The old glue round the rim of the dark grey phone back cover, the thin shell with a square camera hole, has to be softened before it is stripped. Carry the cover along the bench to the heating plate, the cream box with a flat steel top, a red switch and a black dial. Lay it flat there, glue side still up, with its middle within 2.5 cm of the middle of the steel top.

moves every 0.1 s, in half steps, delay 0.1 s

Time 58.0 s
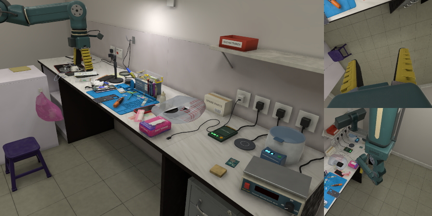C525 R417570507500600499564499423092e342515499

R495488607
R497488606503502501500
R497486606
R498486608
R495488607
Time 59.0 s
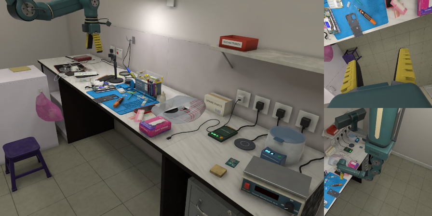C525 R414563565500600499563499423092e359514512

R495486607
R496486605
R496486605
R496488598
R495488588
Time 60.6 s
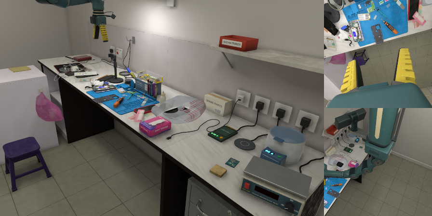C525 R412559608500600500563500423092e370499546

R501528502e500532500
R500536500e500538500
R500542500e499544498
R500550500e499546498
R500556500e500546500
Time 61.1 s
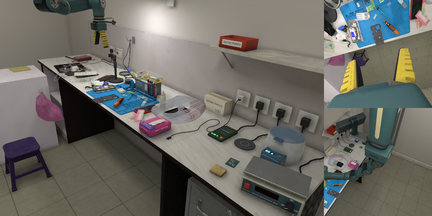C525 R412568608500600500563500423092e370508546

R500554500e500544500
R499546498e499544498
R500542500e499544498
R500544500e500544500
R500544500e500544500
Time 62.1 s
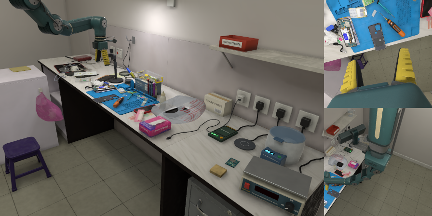C525 R412592608500600500563500423092e370533547

R500540500e500542500
R500542500e500542500
R500540500e500542500
R500542500e500542500
R500544500e500542500
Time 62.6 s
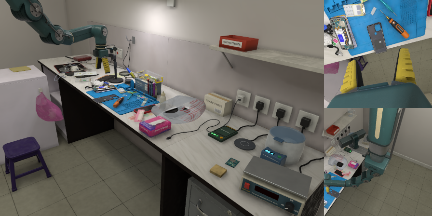C525 R412605608500600500563500423092e370544546

R500542500e500542500
R500540500e500542500
R500540500e500542500
R500542500e500542500
R500544500e500542500
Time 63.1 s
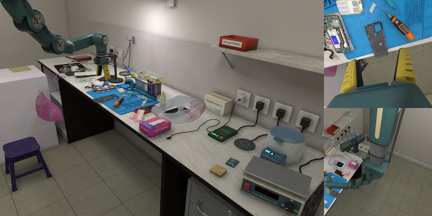C525 R412615608500600500563500423092e370556546

R500542500e500542500
R500540500e500542500
R500540500e500542500
R500542500e500542500
R500542500e500542500
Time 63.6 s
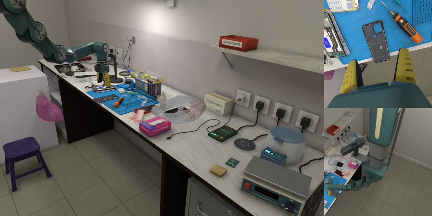C525 R412628608500600500563500423092e370567547

R500540500e500542500
R500536500e500542500
R500530500e499542498
R500522500e500532500
R500514500e500516500
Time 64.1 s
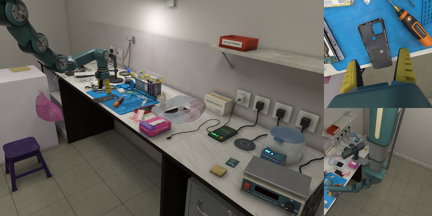C525 R412639608500600500563500423092e370579546

hold
hold
hold
hold
R505520502500498500488
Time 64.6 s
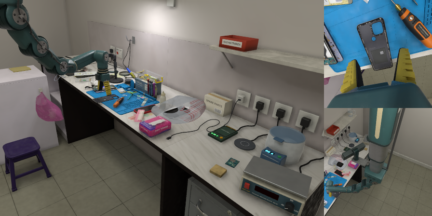C525 R412640608500600500563500423092e370581546

R509540505
R508544503
R503538503
R500528500
R500520500
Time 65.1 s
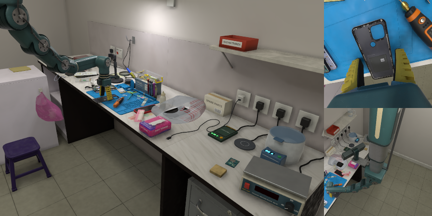C525 R414650609499600500564500423080e371579549

R500510500
hold
hold
R500508500500498500490
R500508500500498500490
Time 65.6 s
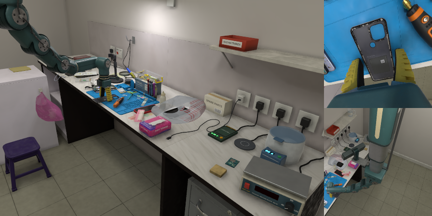C525 R414650609500600500564500423080e371579549

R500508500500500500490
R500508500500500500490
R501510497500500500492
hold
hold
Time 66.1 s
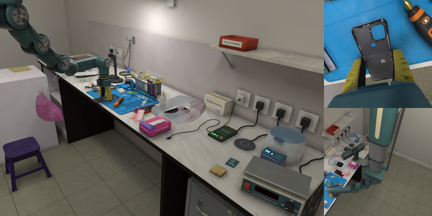C525 R414650609500600500564500423071e371579549

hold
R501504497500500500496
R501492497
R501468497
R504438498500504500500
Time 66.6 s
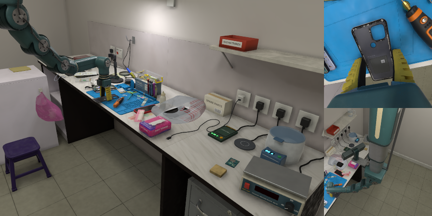C525 R414649609500600500564500424070e371579548

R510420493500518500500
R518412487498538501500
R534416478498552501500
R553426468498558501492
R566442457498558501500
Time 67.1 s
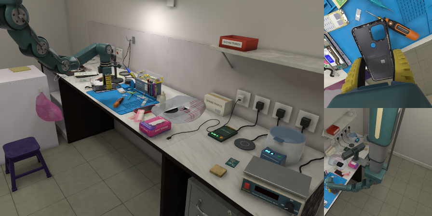C525 R419627605501600501538500408071e373579546

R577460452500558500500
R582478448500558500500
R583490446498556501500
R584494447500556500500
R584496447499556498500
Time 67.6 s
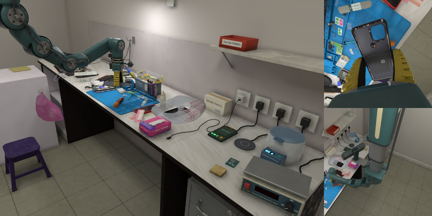C525 R441619591499600500484500401070e383575544

R580496449499554498500
R570496456499548498500
R556496464499538498500
R541498473500526500508
R524498485500516500500
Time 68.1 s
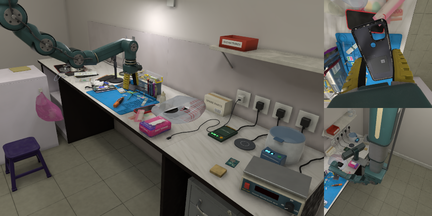C525 R460618579500600500444500417069e395569542

R510500493
R500500500499502498506
hold
hold
hold
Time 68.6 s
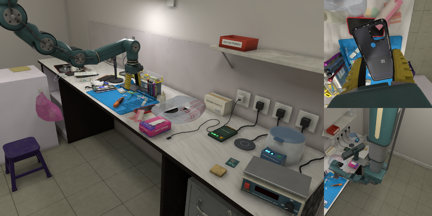C525 R462618578500600500439500421069e397568541

hold
B500499500
B500495500
B500489500
B500483500
B500478500
B500472500
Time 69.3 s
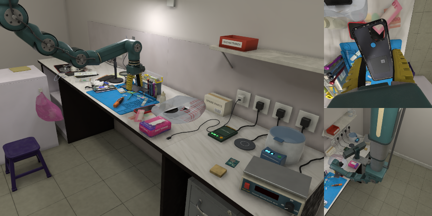C525 R465618574500600500439500421069e400568538

B500467500
B500462501
B500457501
R502500499 B500453500
B500449500
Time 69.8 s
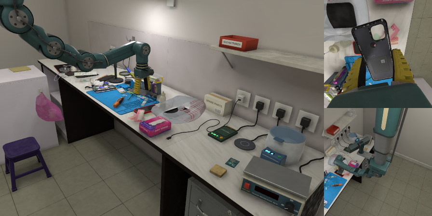C525 R478618558500600500439500420069e412568524

B500445501
B500441501
B499438500
B499435500
B500433500
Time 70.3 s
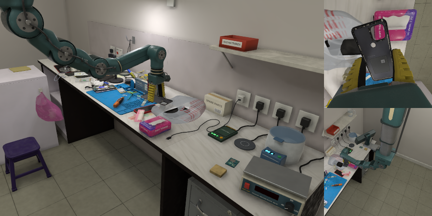C525 R496618536500600500440500420069e431568500

B500431501
B500429501
B500428501
B499427500
B499427500
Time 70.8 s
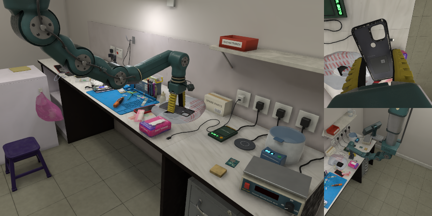C525 R523618504500600500440500420069e456568470

B500427501
B500428501
R500500500 B499429500
B499430500
B500432501
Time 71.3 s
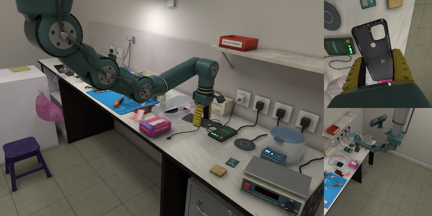C525 R549618473500600500440500420069e481568440

B500434501
B499437500
B499440500
B500444501
B500448501
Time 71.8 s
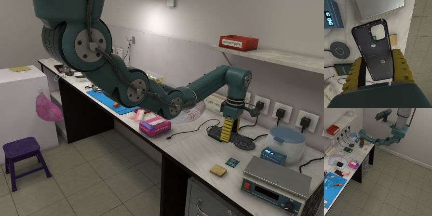C525 R569618449500600500440500420069e504568412

B499452500
B499456500
B500461500
B500466500
B499471500
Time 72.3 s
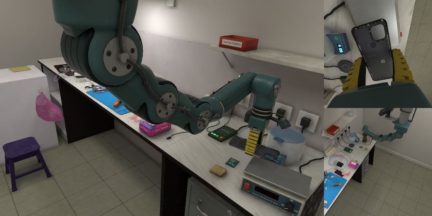C525 R587618428500600500440500420069e521568392

B499477501
B500482501
B500488500
B500493500
hold
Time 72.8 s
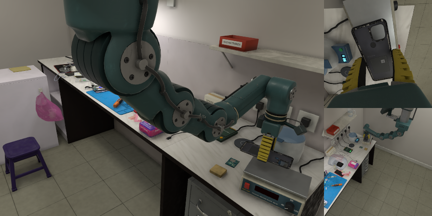C525 R593618420500600500440500420069e528568383

hold
hold
hold
hold
R522510479
R543522459
